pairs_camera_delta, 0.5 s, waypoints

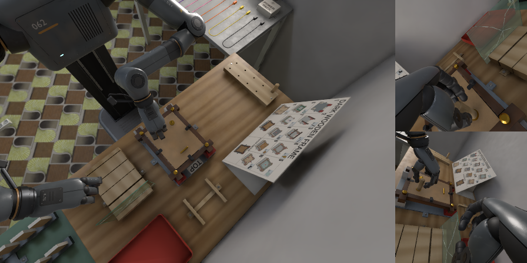R -306 163 522, -3 34 94, 97 -21 10, 9, tips 17 28 108, 25 64 109, 6 44 75, -13 40 66. L -165 -1 727, -5 34 94, -53 -80 26, 21, tips 17 -28 124, 25 -65 125, 6 -65 125, -13 -40 66. Base. Camera 805, 4 -34 -94

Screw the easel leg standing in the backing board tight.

R: position x=+0 y=+0 z=+0 grip=-1 thumb thumb_x=+0 thumb_y=+0 thumb_z=+0 index index_x=+0 index_y=+0 index_z=+0 middle middle_x=+0 middle_y=+0 middle_z=+0 ring ring_x=+0 ring_y=+0 ring_z=+0 | L: position x=+0 y=-2 z=+2 rotation rx=-0.4 ry=+3.6 rz=+7.4 grip=-14 thumb thumb_x=+1 thumb_y=-10 thumb_z=-2 index index_x=-1 index_y=+9 index_z=-1 middle middle_x=+0 middle_y=+9 middle_z=-2 ring ring_x=+0 ring_y=+0 ring_z=+0 | base forward=+0 left=+0 turn_left=-0.1
